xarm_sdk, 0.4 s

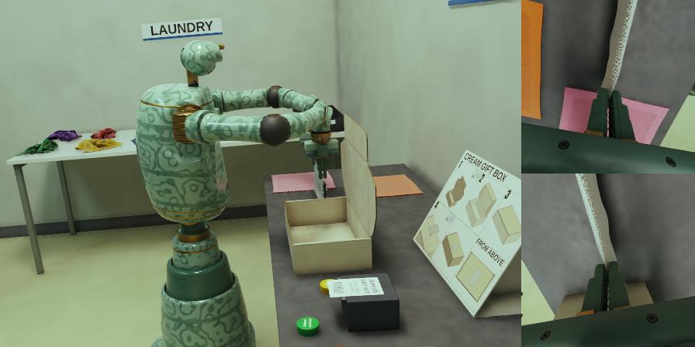R 493 -174 135, -1 -1 -100, 100 -2 -1, 4. L 494 8 135, -1 -1 -100, -100 1 1, 4. Base. Camera 269 -1857 638, 1 96 -27, 100 -3 -8
right.set_servo_cartesian([493.5, -174.0, 134.8, -179.7, 0.4, 89.1])
right.set_gripper_position(34)
left.set_servo_cartesian([493.9, 8.1, 135.1, 179.4, -0.6, -90.6])
left.set_gripper_position(33)
base.move(0.0, 0.0, 0.0)

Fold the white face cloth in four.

right.set_servo_cartesian([493.5, -174.1, 134.6, -179.7, 0.4, 89.2])
right.set_gripper_position(0)
left.set_servo_cartesian([493.8, 8.3, 134.7, 179.4, -0.5, -90.6])
left.set_gripper_position(16)
base.move(0.0, -0.1, 0.0)
